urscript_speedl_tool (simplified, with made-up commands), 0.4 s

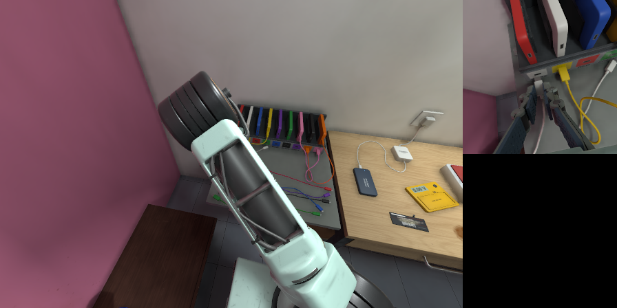R 17 645 637, 12 81 57, 98 0 -20, 15. Base. Camera 696, 0 76 65, 100 0 0

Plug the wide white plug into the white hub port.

speedl(in_tool([-0.055, 0.015, -0.120, 0.08, -0.02, -0.03]), a=5)
rq_move(242)
set_base([0.000, 0.000, 0.000])
